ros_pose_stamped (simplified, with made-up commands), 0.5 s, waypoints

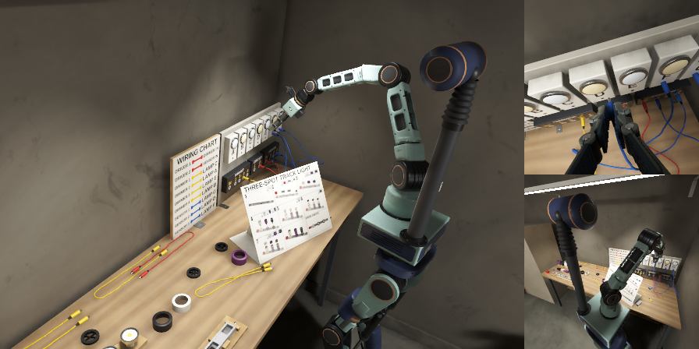R 712 -69 328, 57 13 -82, 22 -98 0, 10. Base. Camera -374 1336 1036, 55 -69 -48, -74 -66 10
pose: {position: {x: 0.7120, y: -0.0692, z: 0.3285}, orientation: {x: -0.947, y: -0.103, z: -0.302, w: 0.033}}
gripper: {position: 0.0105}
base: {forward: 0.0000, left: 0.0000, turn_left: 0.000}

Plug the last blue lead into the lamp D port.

pose: {position: {x: 0.7141, y: -0.0613, z: 0.3055}, orientation: {x: -0.947, y: -0.103, z: -0.302, w: 0.033}}
gripper: {position: 0.0000}
base: {forward: 0.0002, left: 0.0002, turn_left: 0.000}
